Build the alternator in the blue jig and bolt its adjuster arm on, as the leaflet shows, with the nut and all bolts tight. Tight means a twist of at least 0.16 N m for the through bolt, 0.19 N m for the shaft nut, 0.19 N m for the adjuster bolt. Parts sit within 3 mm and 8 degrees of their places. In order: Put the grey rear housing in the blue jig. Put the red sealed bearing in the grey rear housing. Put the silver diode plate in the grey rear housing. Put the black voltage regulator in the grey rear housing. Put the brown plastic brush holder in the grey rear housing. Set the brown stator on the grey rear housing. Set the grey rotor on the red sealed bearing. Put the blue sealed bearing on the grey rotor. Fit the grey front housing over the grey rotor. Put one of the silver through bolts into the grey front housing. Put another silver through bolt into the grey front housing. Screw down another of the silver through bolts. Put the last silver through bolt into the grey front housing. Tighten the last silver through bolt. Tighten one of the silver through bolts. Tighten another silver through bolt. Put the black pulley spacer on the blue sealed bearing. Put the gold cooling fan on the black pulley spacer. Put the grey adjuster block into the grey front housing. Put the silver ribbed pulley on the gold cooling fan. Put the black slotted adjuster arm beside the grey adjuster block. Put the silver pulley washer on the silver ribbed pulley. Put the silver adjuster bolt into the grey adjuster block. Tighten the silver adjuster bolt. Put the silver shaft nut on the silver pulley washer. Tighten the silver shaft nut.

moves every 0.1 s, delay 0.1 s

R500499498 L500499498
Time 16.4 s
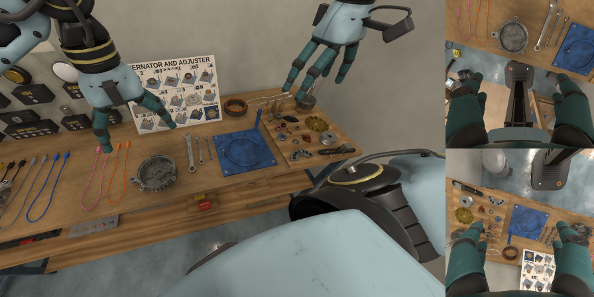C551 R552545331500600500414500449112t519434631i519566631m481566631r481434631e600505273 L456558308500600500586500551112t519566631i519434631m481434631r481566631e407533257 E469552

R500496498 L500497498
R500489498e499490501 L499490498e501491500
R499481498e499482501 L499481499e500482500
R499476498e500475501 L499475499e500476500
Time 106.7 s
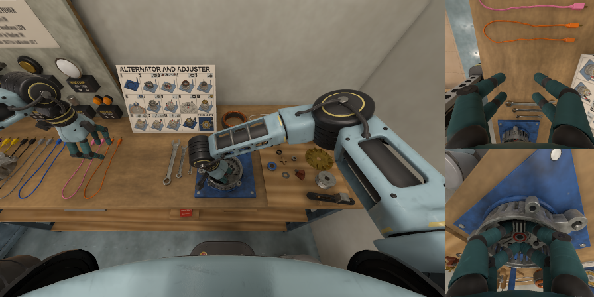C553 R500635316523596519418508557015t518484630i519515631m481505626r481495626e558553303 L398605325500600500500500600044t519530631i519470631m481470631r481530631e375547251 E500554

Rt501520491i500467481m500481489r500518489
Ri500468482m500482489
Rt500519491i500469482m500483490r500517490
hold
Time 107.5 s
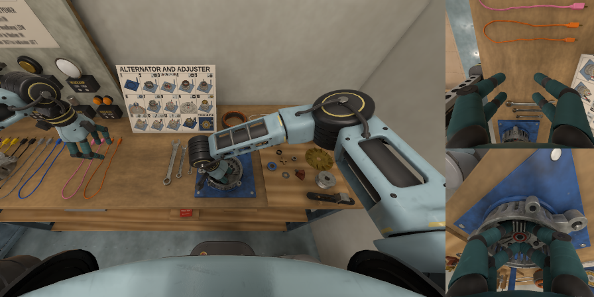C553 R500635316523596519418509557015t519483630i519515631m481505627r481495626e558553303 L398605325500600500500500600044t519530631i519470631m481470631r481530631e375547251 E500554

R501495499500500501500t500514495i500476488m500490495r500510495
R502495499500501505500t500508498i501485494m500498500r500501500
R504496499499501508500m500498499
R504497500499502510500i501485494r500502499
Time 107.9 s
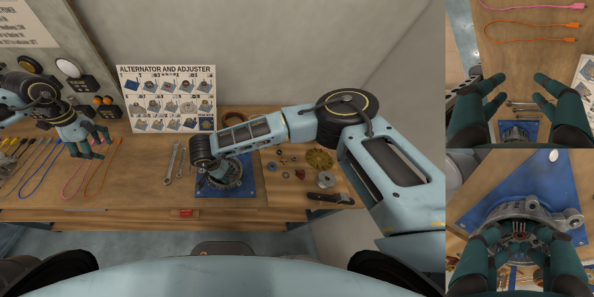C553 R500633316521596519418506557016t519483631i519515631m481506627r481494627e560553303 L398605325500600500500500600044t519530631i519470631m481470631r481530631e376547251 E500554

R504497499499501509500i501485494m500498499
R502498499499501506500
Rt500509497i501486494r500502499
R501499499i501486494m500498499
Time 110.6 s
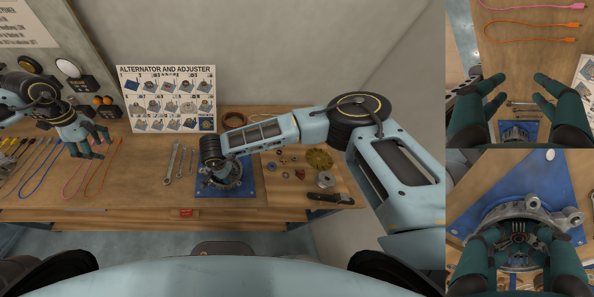C553 R500636316511598518418499557017t518482631i519515631m481507628r481493628e566554303 L398605325500600500500500600044t519530631i519470631m481470631r481530631e375547251 E500554

Rt501499500i500501500m500501500r500499500
Rt500497500i500503500m500503500r500497500
Rt500495499i500505499m500505500r500495500
Rt500494500i500506500m500511502r500489502
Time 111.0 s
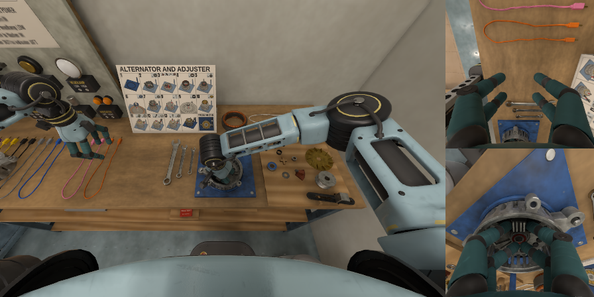C553 R500636316511598518418499557023t519479631i519518631m481509628r481491628e566554303 L398605325500600500500500600044t519530631i519470631m481470631r481530631e375547251 E500554

Rt500498500m500511503r500489503
Ri500503500m500510502r500490502
R501499499i500501500m500506502r500494502
R501495499m500504501r500496501
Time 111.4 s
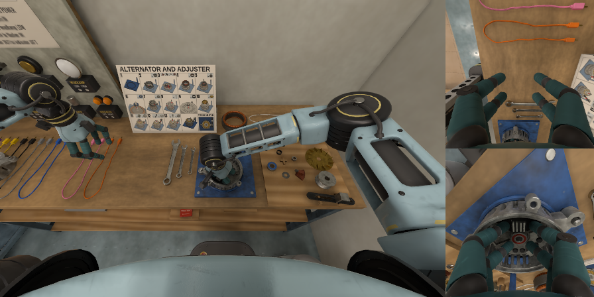C553 R500636316511598518418499557029t519477631i519523631m481519630r481481630e566554303 L398605325500600500500500600044t519530631i519470631m481470631r481530631e375547251 E500554

R501489499
R501479499
R501471499
R501472499
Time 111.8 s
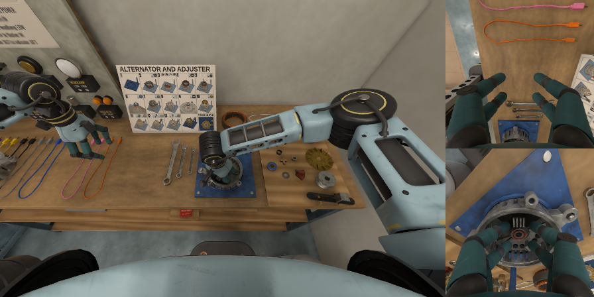C553 R500630316511598518418498557029t519477631i519523631m481522631r481478631e567551303 L398605325500600500500500600044t519530631i519470631m481470631r481530631e375547251 E500554

R501478499
R501486499
hold
hold
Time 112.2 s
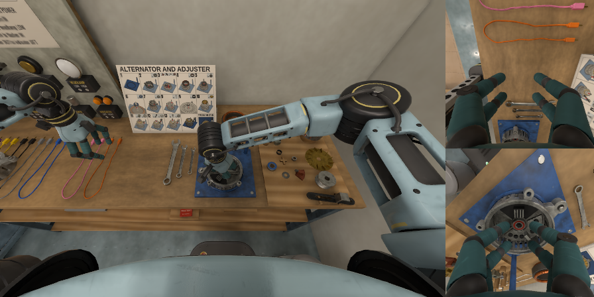C553 R500625316511598518418499557029t519477631i519523631m481522631r481478631e568548303 L398605325500600500500500600044t519530631i519470631m481470631r481530631e375547251 E500554

hold
hold
R501493499t500502499i500497499m500497499r500503499
R502486499500501500500t500506498i500490497m500490497r500510497
R505476500500506500500t500502499i500496499m500496499r500504499
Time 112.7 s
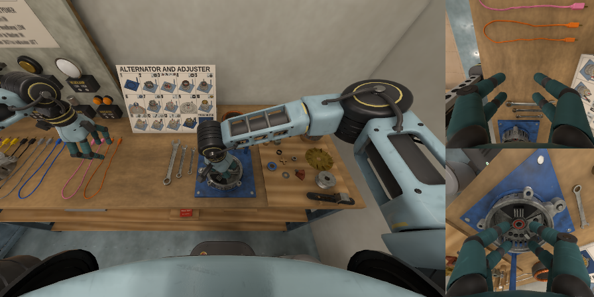C553 R500624316511598518418499557027t519478630i519522631m481521631r481479631e568548303 L398605325500600500500500600044t519530631i519470631m481470631r481530631e375547251 E500554

R509472500499514500500t500506498i500490497m500490497r500509497
R517477501499528500500t500498502i500504502m500505502r500495502
R525485501499542500500
R531493502500553499500e516496497
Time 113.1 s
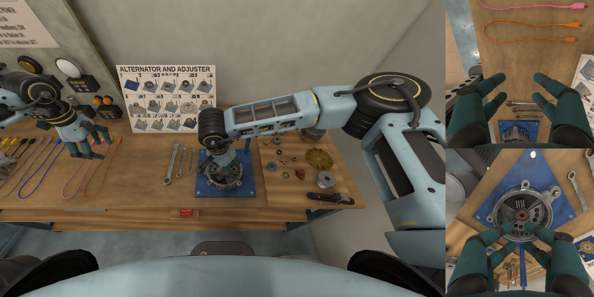C553 R504616317514598515431499572018t519481630i519516630m481516630r481484629e570545303 L398605325500600500500500600044t519530631i519470631m481470631r481530631e375547251 E500554

R535497502500559499500e519497496
R537499503500562499500
R537499503500563500500
R538500503500563500500
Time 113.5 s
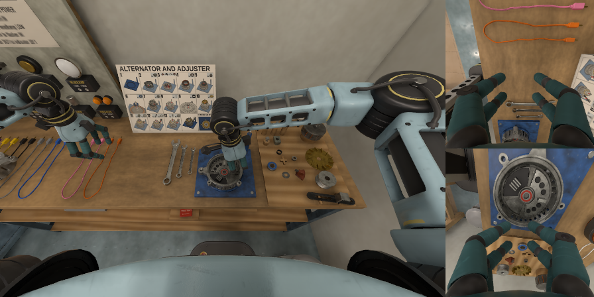C553 R515614317520598503490499599025t519479631i519520631m481521631r481479631e576543301 L398604325500600500500500600044t519530631i519470631m481470631r481530631e375547251 E500554

R538500503500563500500
R538500502500563500500
R538499502500564500500
R539499502500564500500
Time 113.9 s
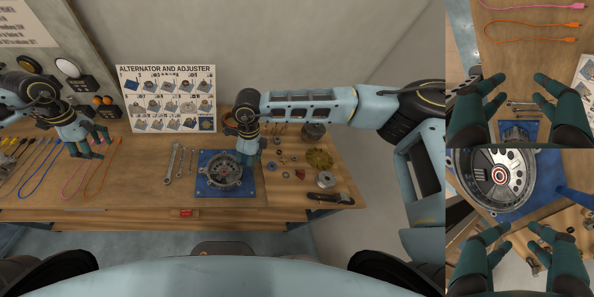C553 R527614318516598489558499581025t519479631i519521631m481521631r481479631e587545298 L398604325500600500500500600044t519530631i519470631m481470631r481530631e375547251 E500554

R539500502500564500500e535500480
R539500502500563499500
R539500502501563499500
R539499501501563499500
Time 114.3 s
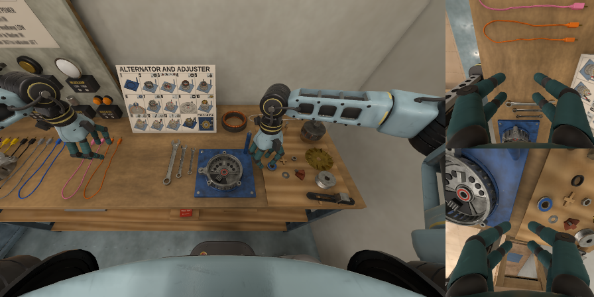C553 R539615319505598481598500521025t519479631i519521631m481521631r481479631e599546291 L397605325500600500500500600044t519530631i519470631m481470631r481530631e375547251 E500554

R539499501501563500500
R539499501500563500500
R539500501500564500500
R538500501500564499500
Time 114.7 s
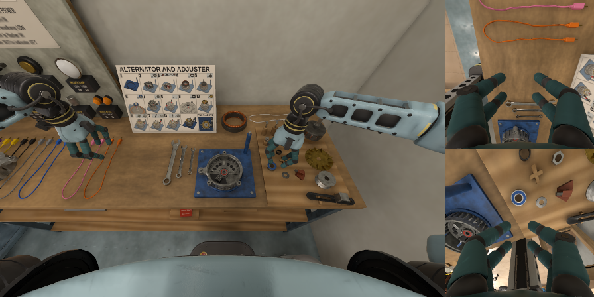C553 R551615320491598484587500451025t519479631i519521631m481521631r481479631e611547280 L397605325500600500500500600044t519530631i519470631m481470631r481530631e375547251 E500554

R538500501500563499500e525499462
R538499501500563499500
R537499501500563499500
R535500500500561499500
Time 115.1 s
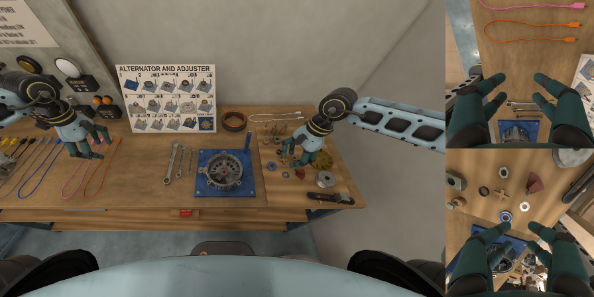C553 R564614321483598494533499405025t519479631i519521631m481521631r481479631e620547268 L397604325500600500500500600044t519530631i519470631m481470631r481530631e375547251 E500554

R533503500500556499500
R526510500500545499500
R519519500500533499500
R511529499500519499500
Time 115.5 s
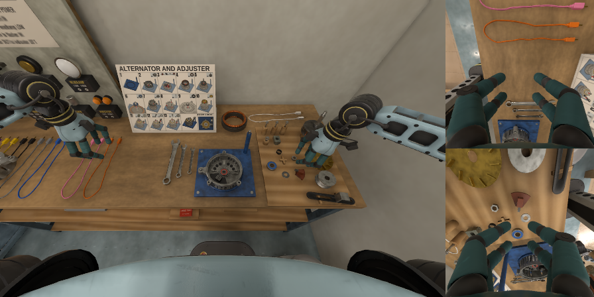C553 R574616322483599504473499404025t519479631i519521631m481521631r481479631e625548257 L397604325500600500500500600044t519530631i519470631m481470631r481530631e375547251 E500554

R505534499
R502531499
R501523499
R501513498501500500500
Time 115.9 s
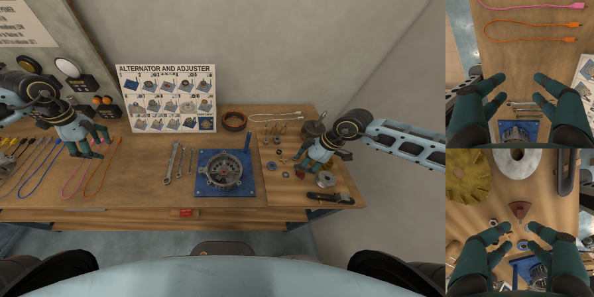C553 R576626322484599506462499408025t519479631i519521631m481521631r481479631e625550257 L397604325500600500500500600044t519530631i519470631m481470631r481530631e375547251 E500554

R500506498
hold
R500500499
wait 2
R500502499
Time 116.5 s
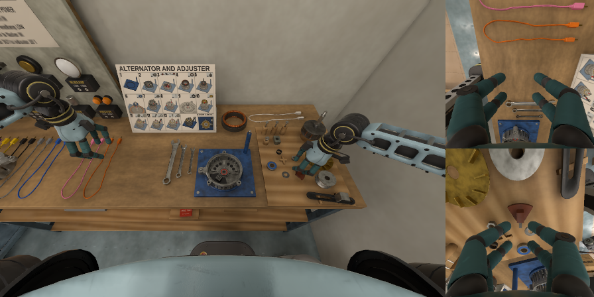C553 R576629321484599506462500408025t519479631i519521631m481521631r481479631e625551257 L397604325500600500500500600044t519530631i519470631m481470631r481530631e375547251 E500554

R500506498
R501510498
R501513498
R501514498501501501500
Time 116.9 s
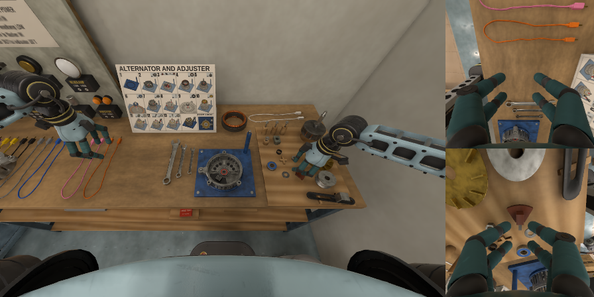C553 R576631321485599506462500408025t519479631i519521631m481521631r481479631e625552257 L397604325500600500500500600044t519530631i519470631m481470631r481530631e375547251 E500554

R500514499
R500512499
R500509499500500500500e498498506
R500505499
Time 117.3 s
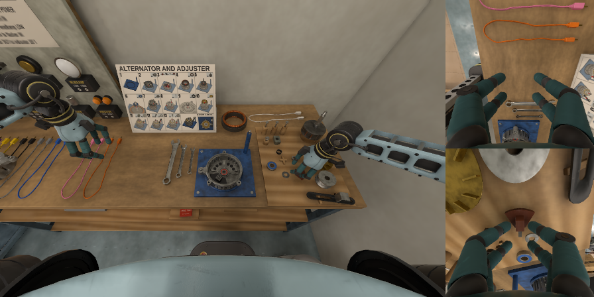C553 R576635321484598507461500408025t519479631i519521631m481521631r481479631e624553258 L397604325500600500500500600044t519530631i519470631m481470631r481530631e375547251 E500554

hold
hold
hold
Rt500506500i500495500m500495500r500505500
hold
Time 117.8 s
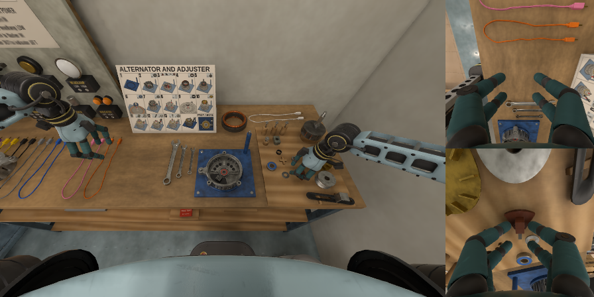C553 R576637321484598507461500408024t519480631i519520631m481520631r481480631e624552259 L397605325500600500500500600044t519530631i519470631m481470631r481530631e375547251 E500554

Rt500506500i500494500m500494500r500505500
Rt500506500i500494500m500494500r500505500
Ri500495500m500495500r500505500
Rt500504498i500495498m500495498r500505498
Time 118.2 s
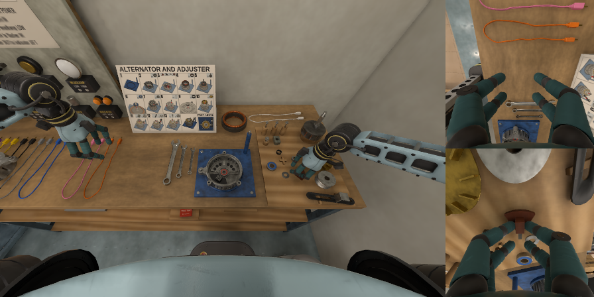C553 R576637321484598507461500408012t519486632i519515631m481514631r481485631e624552259 L397605325500600500500500600044t519530631i519470631m481470631r481530631e375547251 E500554

Rt500509495i500486493m500487494r500513494
Rt500514493i500478489m500481490r500519490
Rt500513494i500480490m500484492r500516492
Rt500515493i500477488m500485492r500515492
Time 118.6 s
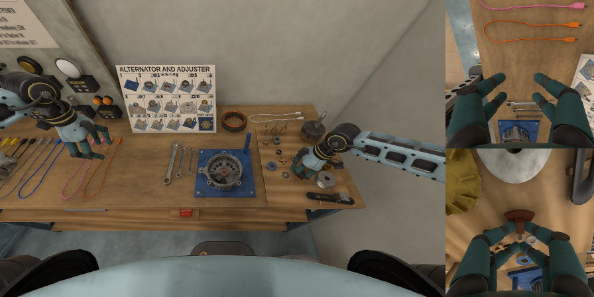C553 R576637321484598507461500408008t519488630i519513631m481505628r481494627e624552259 L397605325500600500500500600044t519530631i519470631m481470631r481530631e375547251 E500554

Ri500476487m500484491r500516492
Rt500515493i500475487r500516491
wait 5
R499500499
hold
hold
R500499499
hold
hold
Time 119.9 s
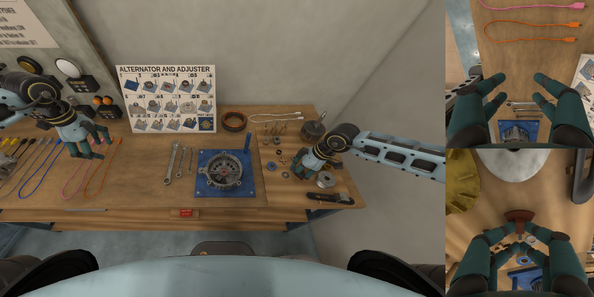C553 R576637321484598507461500408008t519488630i519513630m481505628r481495628e624552259 L397605325500600500500500600044t519530631i519470631m481470631r481530631e375547251 E500554

R500493499
R500484499
R500468499
R500454499
R498445498
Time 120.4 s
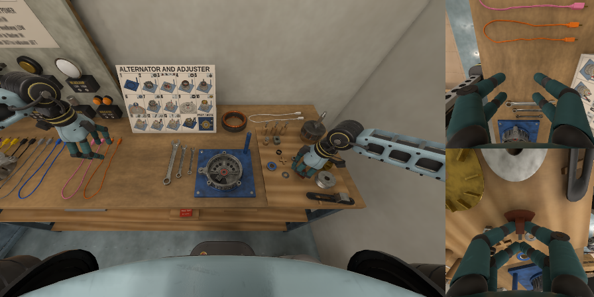C553 R576632321484598507461500408008t519488630i519513630m481505628r481495628e625552257 L397605325500600500500500600044t519530631i519470631m481470631r481530631e375547251 E500554

R494444498
R483454498500501500500
R471467497499503500500
R455481497499504500500
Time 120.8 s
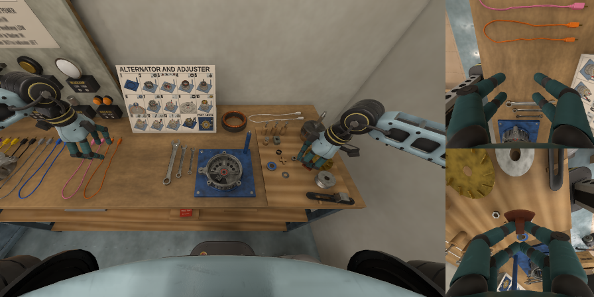C553 R574615321484598508461501408008t519488630i519513630m481505628r481495628e626549255 L397605325500600500500500600044t519530631i519470631m481470631r481530631e375547251 E500554

R443491496499506500500e485490536
R435497495500506500500
R432499494500507500500
R431499494500507501500
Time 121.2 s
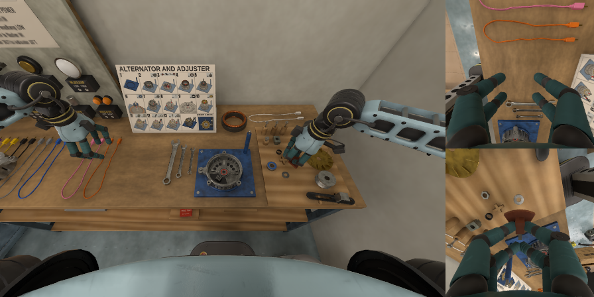C553 R557610320485599508455500411008t519488630i519513630m481505628r481495628e621546265 L397604325500600500500500600044t519530631i519470631m481470631r481530631e375547251 E500554

R430499494500507501500
R430500493500507501500
R430500494500506501500
R432500494501506501500e450496542
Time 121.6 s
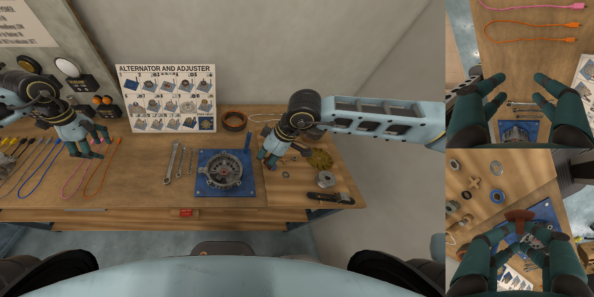C553 R534610319486599509448500414008t519488630i519513630m481505628r481495628e610543281 L397604325500600500500500600044t519530631i519470631m481470631r481530631e375547251 E500554

R436501494501506501500e447496537
R446507495501505502500e455499528
R459515496500504502500
R476525497
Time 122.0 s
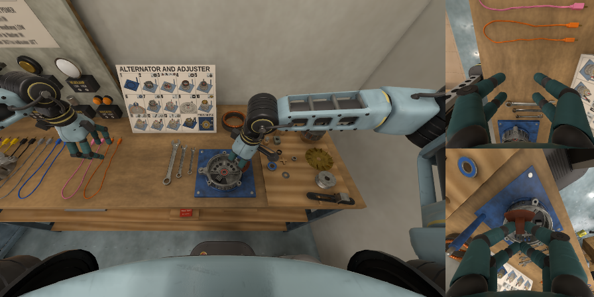C553 R513611318487599510443501418008t519488630i519513630m481505628r481495628e594542294 L398605325500600500500500600044t519530631i519470631m481470631r481530631e375547251 E500554

R489531498
R497529499
R500523499
R501513499
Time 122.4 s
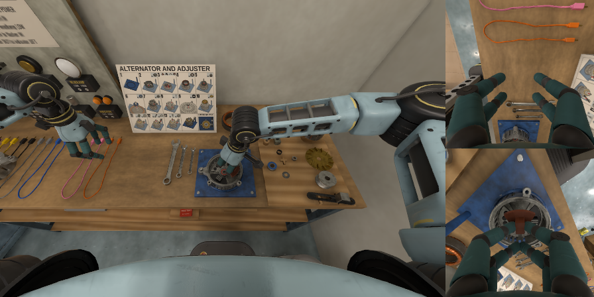C553 R507620317486599510441500419008t519488630i519513630m481505628r481495628e587546298 L398604325500600500500500600044t519530631i519470631m481470631r481530631e375547251 E500554

hold
hold
R501500499
hold
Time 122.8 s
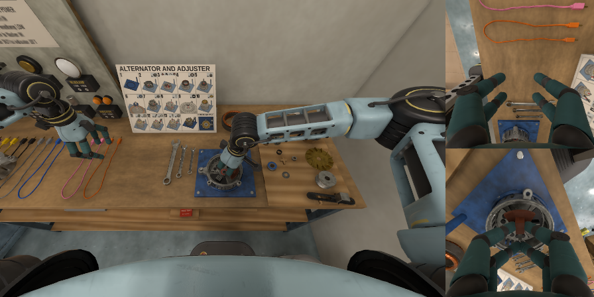C553 R507623317486598510441500419008t519488630i519513630m481505628r481495628e587548298 L398604325500600500500500600044t519530631i519470631m481470631r481530631e375547251 E500554

hold
R501501499501501499500
R501502499
R501502499
R501503499
R501503499
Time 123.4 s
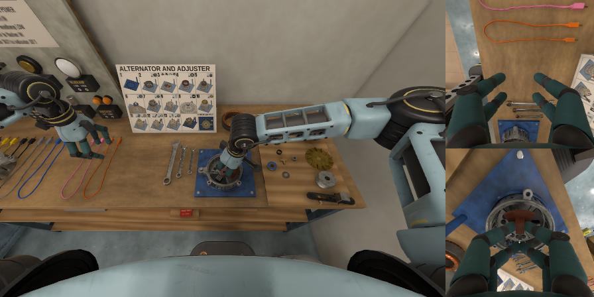C553 R507624317487599511440501420008t519488630i519513630m481505628r481495628e587548298 L398604325500600500500500600044t519530631i519470631m481470631r481530631e375547251 E500554

R501504499
R501505499
R501507499
R501511499
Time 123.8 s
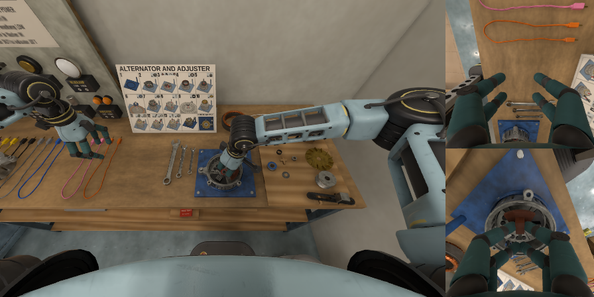C553 R507625317487599511440501420008t519488630i519513630m481505628r481495628e586549298 L398604325500600500500500600044t519530631i519470631m481470631r481530631e375547251 E500554

R501515499
R501517499
R501517499
R501514499500500500500
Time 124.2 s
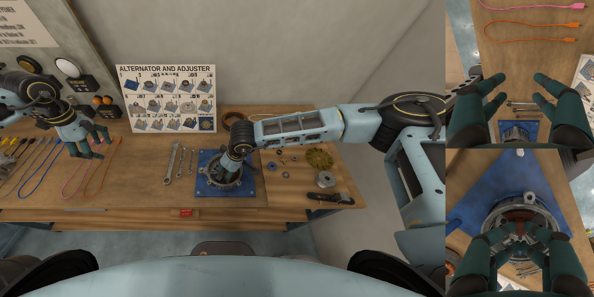C553 R507630317487599511440501420008t519488630i519513630m481505628r481495628e586551299 L398604325500600500500500600044t519530631i519470631m481470631r481530631e375547251 E500554

R501511499
R501508499
R501506499
R501505499
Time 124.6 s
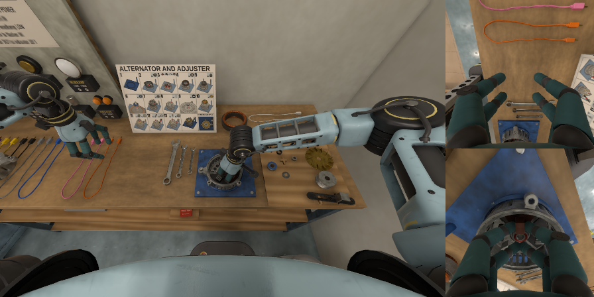C553 R507634317487599510440501420008t519488630i519513630m481505628r481495628e585553299 L398604325500600500500500600044t519530631i519470631m481470631r481530631e375547251 E500554

R501504499
R501502499
hold
hold
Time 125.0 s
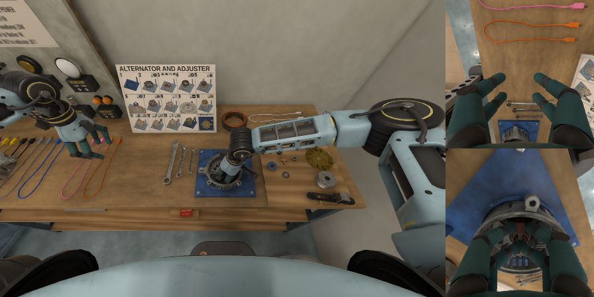C553 R507636317487599511440501420008t519488630i519512630m481505628r481495628e585554299 L398604325500600500500500600044t519530631i519470631m481470631r481530631e375547251 E500554

Rt500511496i500481491m500488494r500512494
Rt500504499i500493497m500496498r500504498
Rt500499500i500501500m500501500r500499500
Rt500497500i500503500m500503500r500497500
Rt500496500i500505500m500504500r500496500
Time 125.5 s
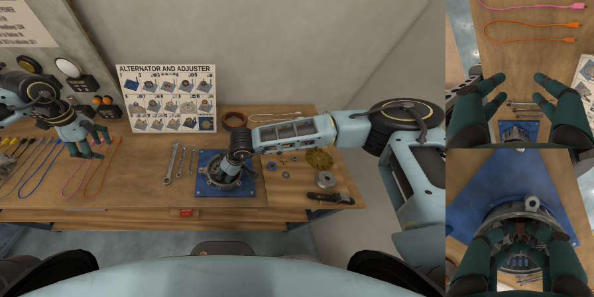C553 R507636317487599511440501420010t519487631i519513631m481506628r481494628e585554299 L398604325500600500500500600044t519530631i519470631m481470631r481530631e375547251 E500554

hold
Ri500502500m500505501r500495501
Rt500498500i500501500m500507502r500494502
R501499499t500498500i500501500m500507502r500493502
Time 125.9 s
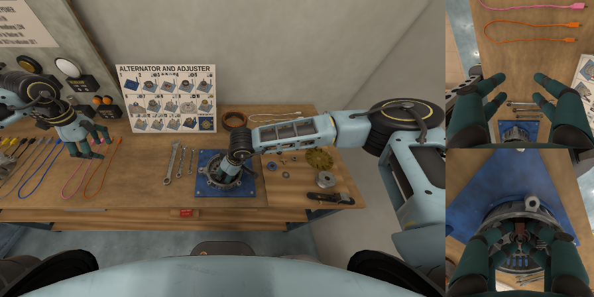C553 R507636317487599511440501420018t519483631i519518631m481510628r481490628e585554299 L398604325500600500500500600044t519530631i519470631m481470631r481530631e375547251 E500554

R501495499m500506502r500494502
R501488499m500504501
R501478499t500499500m500503501r500497501
R501471499e503483500
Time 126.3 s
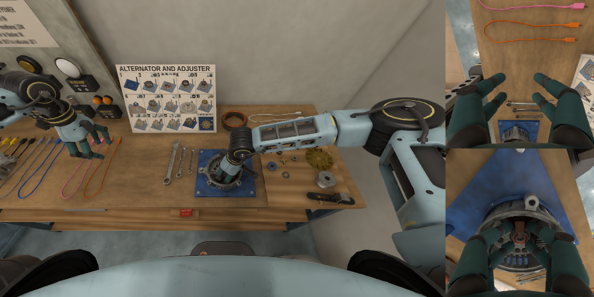C553 R507634317487599511440501420021t519482631i519518631m481517630r481483630e585554299 L398604325500600500500500600044t519530631i519470631m481470631r481530631e375547251 E500554

R501471499
R501477499
R501486499
hold
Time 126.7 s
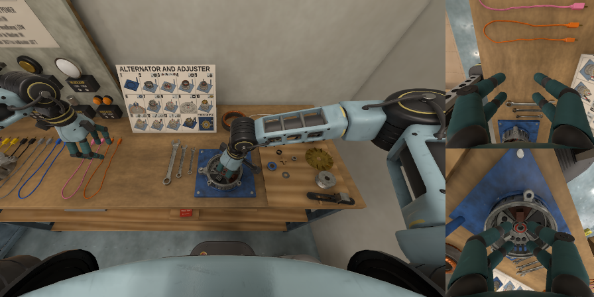C553 R507626317487599511440501420021t519481631i519519631m481518631r481482631e586549298 L398604325500600500500500600044t519530631i519470631m481470631r481530631e375547251 E500554

hold
hold
hold
R501493499t500492500i500509500m500509500r500491500
R501484499
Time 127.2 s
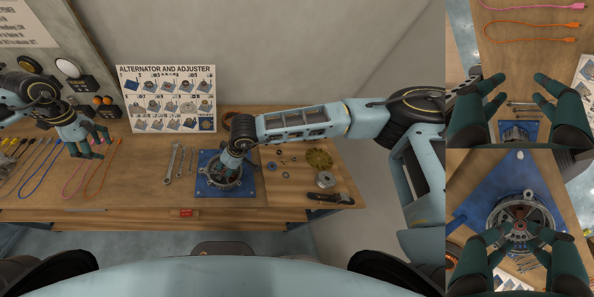C553 R507624317487599511440501420021t519481631i519519631m481519631r481482631e586548298 L398605325500600500500500600044t519530631i519470631m481470631r481530631e375547251 E500554

R501468499
R501453499i500503500
R501440499m500501500
R500432498
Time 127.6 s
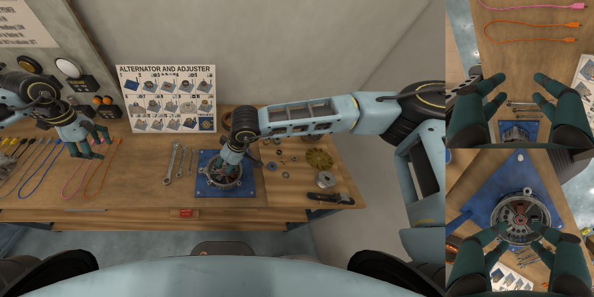C554 R507616317487599511440501420037t519473631i519527631m481527631r481473631e588544297 L398605325500600500500500600044t519530631i519470631m481470631r481530631e375547251 E500554

R500429498
R501430500e500469493
R502438507500499498500
R503449518501496497500
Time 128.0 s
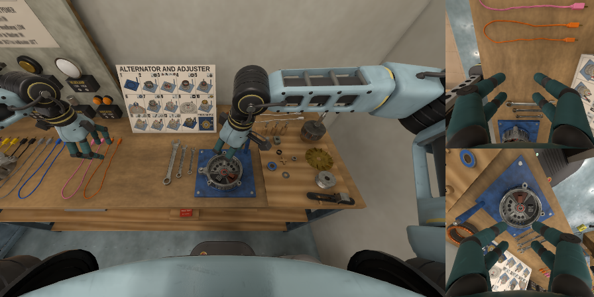C553 R507593317487598511440501420038t519473631i519527631m481527631r481473631e589535295 L398605325500600500500500600044t519530631i519470631m481470631r481530631e375547251 E500554

R504465537503493494500
R506480555505489491500
R508491571508486489500
R509497580510485488500
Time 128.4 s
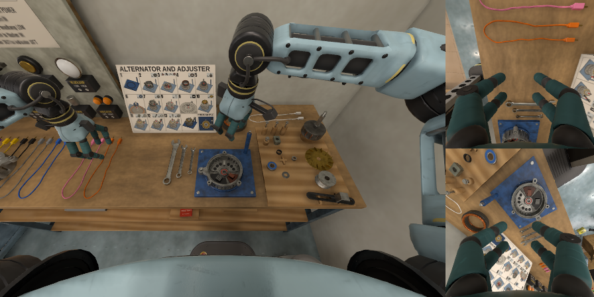C553 R508580328492599512446506416038t519473631i519527631m481527631r481473631e585529296 L398604325500600500500500600044t519530631i519470631m481470631r481530631e375547251 E500554

R510500584511484488500
R511501584512484488500
R511501581513484489500
R511504574513485490500
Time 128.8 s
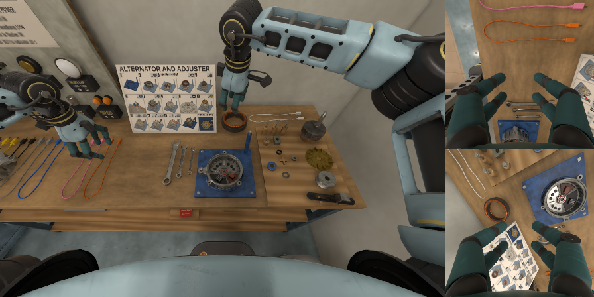C554 R511579355501598521464520409038t519473631i519527631m481527631r481473631e573530299 L398604324500600500500500600044t519530631i519470631m481470631r481530631e375547251 E500554

R509512558511488492500
R507521541509492495500
R504533523
R503542511
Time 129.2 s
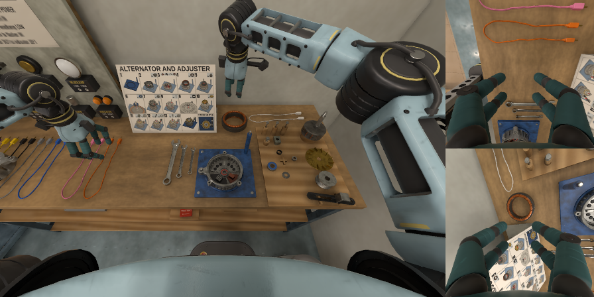C554 R514582376507595531479532408038t519473631i519527631m481527631r481473631e562534301 L398604324500600500500500600044t519530631i519470631m481470631r481530631e375547251 E500554

R502548503503499499500
R502551500
R501551499
R501552498
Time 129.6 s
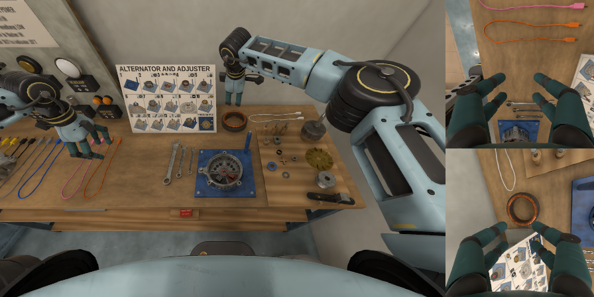C554 R514597379507594535481535408038t519473631i519527631m481527631r481473631e561541303 L398604324500600500500500600044t519530631i519470631m481470631r481530631e375547251 E500554

R501552498
R501551498
R501548498
R501544498
